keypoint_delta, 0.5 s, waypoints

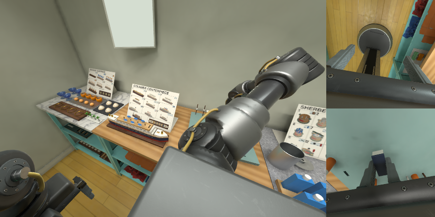R 432 545 571, 6 98 17, -94 0 33, 23. L -228 362 51, 0 100 0, 45 0 89, 110. Base. Head -63 35. Camera 631, 0 58 81, 100 0 0

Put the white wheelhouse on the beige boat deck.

R297476484492500501511500496 L499500499501500501501500501 B500500500
